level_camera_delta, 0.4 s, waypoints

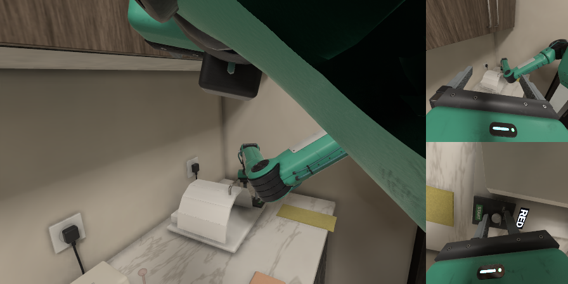R 144 510 948, -1 100 -10, -99 1 17, 36. L 25 -23 238, 5 13 99, 96 25 -9, 110. Camera 561, -1 25 97, 100 6 0

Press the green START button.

R507473497512514511486 L500500501500500500500
